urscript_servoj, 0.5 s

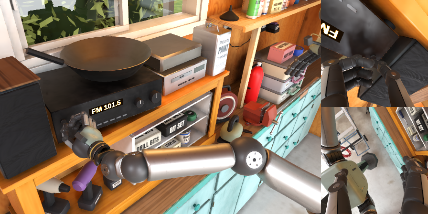R joints 162 10 -119 69 78 107 -21, 335 38 223, 9 26 -96, 89 -46 -4, 126, tips 0 -75 145, 23 74 147, 0 74 147, -23 74 147. L joints 127 26 123 46 50 -29 136, 792 667 100, 100 5 0, -4 86 -51, 0, tips 0 0 145, 23 -11 109, 0 -11 108, -23 -11 109. Torso joints 946. Camera 133 930 614, 58 -60 -55, -70 -71 3
servoj([2.8260, 0.1752, -2.0707, 1.2090, 1.3609, 1.8729, -0.3579]) # right
rq_move(0) # right
set_thumb([0.000, -0.075, 0.145]) # right
set_index([0.023, 0.074, 0.147]) # right
set_middle([0.000, 0.074, 0.147]) # right
set_ring([-0.023, 0.074, 0.147]) # right
servoj([2.2208, 0.4480, 2.1490, 0.8077, 0.8680, -0.5041, 2.3707]) # left
rq_move(255) # left
set_thumb([0.000, 0.000, 0.145]) # left
set_index([0.023, -0.011, 0.109]) # left
set_middle([0.000, -0.011, 0.108]) # left
set_ring([-0.023, -0.011, 0.109]) # left
set_torso([0.946])

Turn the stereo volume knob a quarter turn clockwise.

servoj([2.8247, 0.1729, -2.0703, 1.2068, 1.3612, 1.8727, -0.3587]) # right
servoj([2.2789, 0.4283, 2.0958, 0.9382, 0.9540, -0.5489, 2.2875]) # left
